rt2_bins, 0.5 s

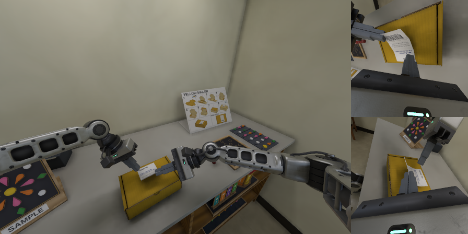R 424 -66 896, 20 90 -38, 83 5 55, 0. L 477 15 891, -10 -44 -89, 21 87 -45, 0. Base. Camera 126 -30 1284, 84 -29 -47, -32 -95 0

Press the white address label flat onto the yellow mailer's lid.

0 127 128 125 127 130 128 255 130 121 125 126 131 127 255 128 128 128
